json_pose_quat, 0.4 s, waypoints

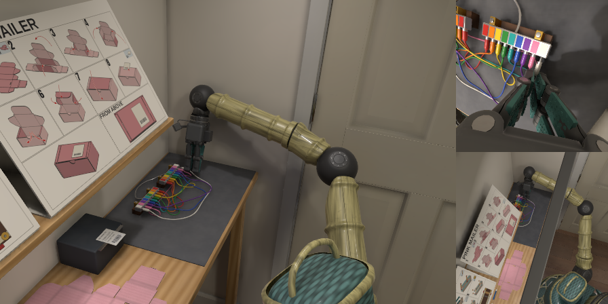R 797 -341 37, -15 29 -94, 44 -83 -33, 6. Base. Camera -118 454 763, 60 -64 -48, -70 -71 6
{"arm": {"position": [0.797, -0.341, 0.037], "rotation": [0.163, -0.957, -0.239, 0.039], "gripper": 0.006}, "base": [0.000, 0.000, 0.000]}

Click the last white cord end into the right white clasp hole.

{"arm": {"position": [0.799, -0.339, 0.038], "rotation": [0.162, -0.957, -0.238, 0.039], "gripper": 0.016}}
